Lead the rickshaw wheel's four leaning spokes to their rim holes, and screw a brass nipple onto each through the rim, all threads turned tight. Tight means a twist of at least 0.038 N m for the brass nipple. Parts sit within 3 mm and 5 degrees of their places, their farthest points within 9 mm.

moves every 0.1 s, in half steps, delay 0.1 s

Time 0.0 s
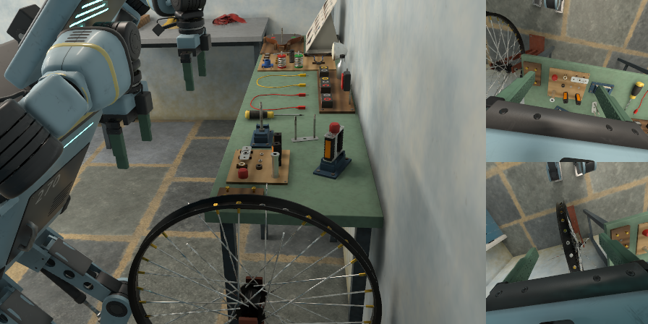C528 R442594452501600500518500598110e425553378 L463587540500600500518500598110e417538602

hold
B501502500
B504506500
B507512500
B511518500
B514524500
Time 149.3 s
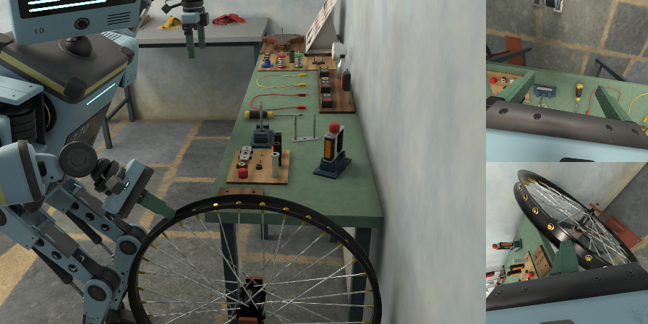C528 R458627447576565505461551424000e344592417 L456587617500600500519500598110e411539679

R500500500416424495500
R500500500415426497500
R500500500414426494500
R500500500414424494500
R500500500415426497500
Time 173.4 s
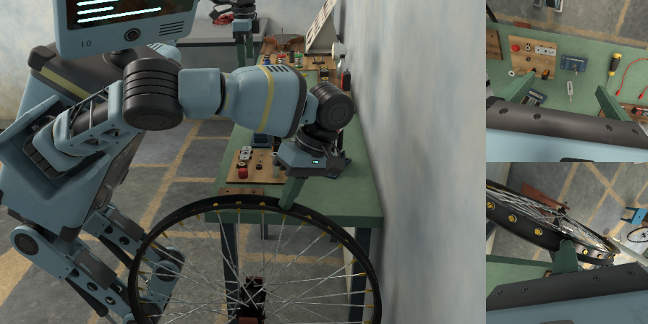C528 R515620439463593492420464453000e461555426 L496587581501600500519500598110e451540643

R502514497460596494500e502508497
R501514496460596492500e502504497
R499514494459598493500e499502497
R499512494459600493500
R499514494459602493500
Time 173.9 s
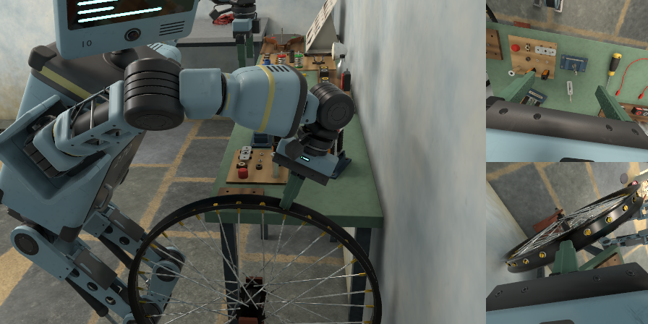C528 R515620439463592492416470545000e462555426 L496587581501600500519500598110e451540643

R501514496469574496500
R501514498484532499500
R501514498496510499500
hold
hold
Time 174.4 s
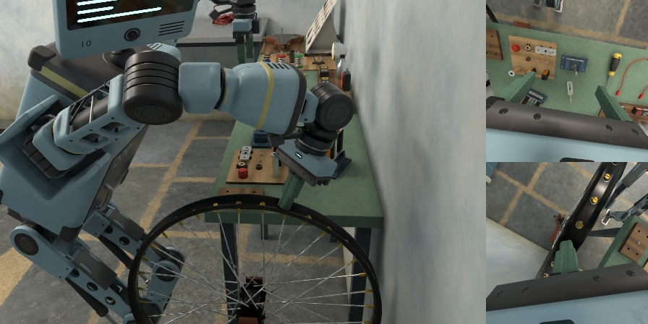C528 R515620439463592492442483580000e461553428 L496587581501600500519500598110e451540643

R506506499
R510496500498500499522e505512496
R513484502e506516492
R510474502500500500500e506514495
R508474506e504504501
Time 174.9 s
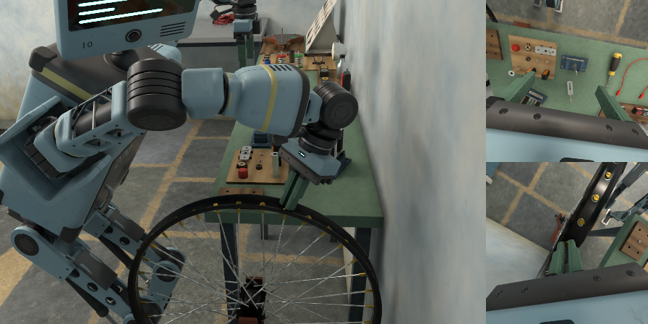C528 R516619438463592491442484580020e462555427 L497587580500600500519499598110e451540643

R503490507e503502502
Re502500501
hold
hold
hold
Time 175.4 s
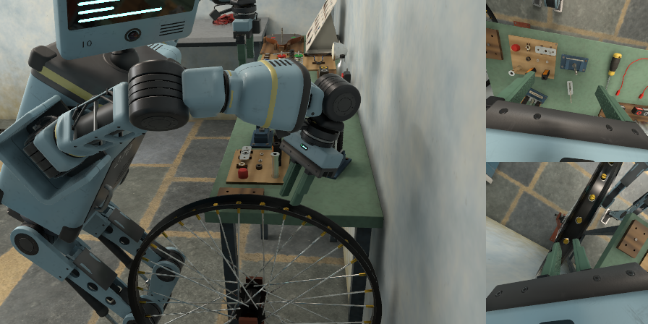C528 R517616440463592492442484580022e463556428 L496587581500600500519500598110e451540643

R503492499e502490504 Le501488503
R506482502500498500540
R505468506501496498540
R499460512504490498540
R485446519511480495540
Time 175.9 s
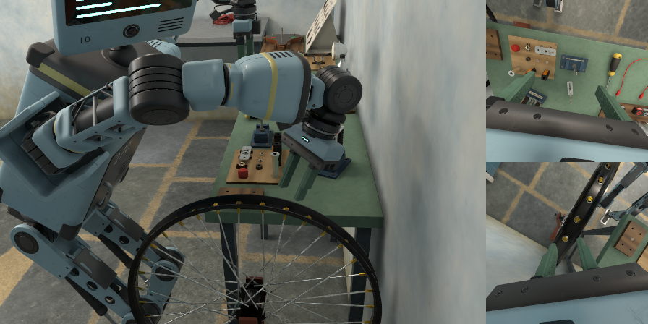C528 R518612440463593491440484578043e463554429 L496588581500600500519500598110e451538643

R471446524515472493540e466476469
R468450522513472492540e463480465
R470458518510474492531
R480470515508482496500
R488482511504488498500
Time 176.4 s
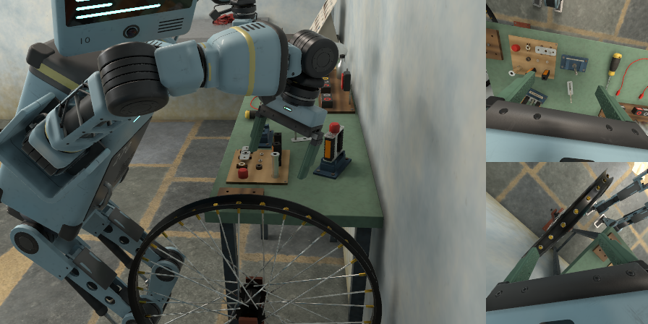C528 R511598446471596494422481560110e455547423 L496587581500600500519500598110e451539643

hold
R499498502
hold
hold
hold
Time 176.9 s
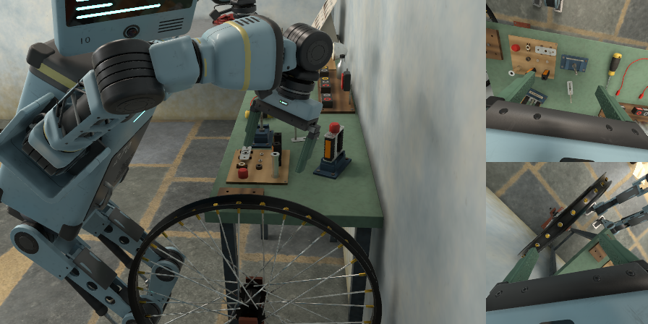C528 R510597447472596494420480557110e453546422 L496587581500600500519500598110e451539643

hold
hold
hold
hold
hold
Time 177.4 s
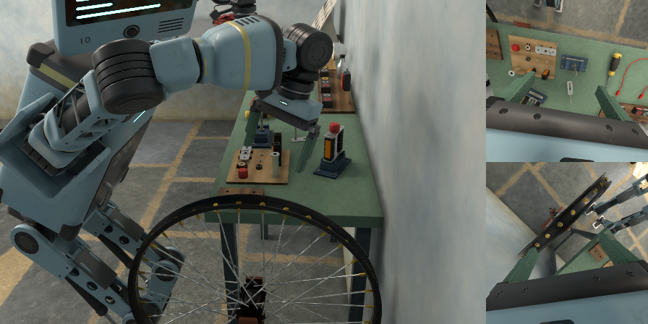C528 R510597447472596494420480557110e453546422 L496587581500600500519500598110e451539643

done
